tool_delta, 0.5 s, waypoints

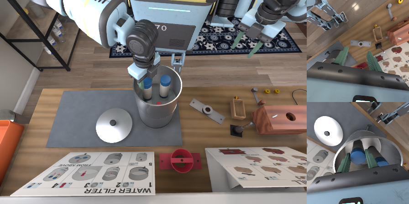R -29 468 325, 0 100 1, 66 -1 75, 43. L 340 384 418, 0 100 0, 70 0 -71, 56. Base. Camera 750, 0 89 45, 100 0 0

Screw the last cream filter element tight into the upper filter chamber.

R499497499501498627490 L499500500 B500500500
